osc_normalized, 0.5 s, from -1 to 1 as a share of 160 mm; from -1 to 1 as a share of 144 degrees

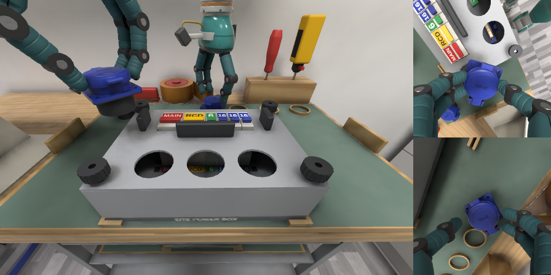R 564 -20 76, 1 0 -100, 84 54 0, 56, tips 0 -37 145, 12 36 147, -12 36 147. L 377 114 172, 1 -1 -100, -85 53 -1, 39, tips 0 29 145, 12 -28 146, -12 -27 146. Base. Head 0 37. Camera 195 0 216, 80 0 -60, 0 -100 0

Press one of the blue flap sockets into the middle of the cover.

[0.000, 0.000, 0.000, 0.000, 0.000, 0.000, 0.11, 0.000, 0.000, 0.000, 0.000, 0.000, 0.000, 0.000, 0.000, 0.000, -0.294, -0.595, -0.172, -0.001, 0.000, -0.259, 0.61, 0.000, 0.000, 0.000, 0.000, 0.000, 0.000, 0.000, 0.000, 0.000, 0.000, 0.000, 0.000, 0.000, 0.000]
